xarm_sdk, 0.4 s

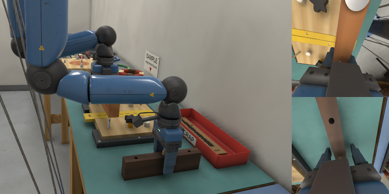R 341 -356 904, 0 0 -100, -22 -98 0, 64. L 315 13 991, 0 0 -100, -98 22 0, 40. Base. Camera -86 -839 1326, 55 77 -33, 83 -55 10
right.set_servo_cartesian([341.2, -356.3, 904.1, -180.0, 0.0, -12.8])
right.set_gripper_position(582)
left.set_servo_cartesian([315.3, 13.0, 991.2, 180.0, 0.0, -102.6])
left.set_gripper_position(364)
base.move(0.0, 0.0, 0.0)

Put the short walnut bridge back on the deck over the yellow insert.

right.set_servo_cartesian([341.2, -356.6, 904.3, -180.0, 0.0, -12.8])
right.set_gripper_position(192)
left.set_servo_cartesian([315.2, 14.2, 954.7, 180.0, 0.1, -102.6])
left.set_gripper_position(248)
base.move(0.2, 0.0, 0.0)
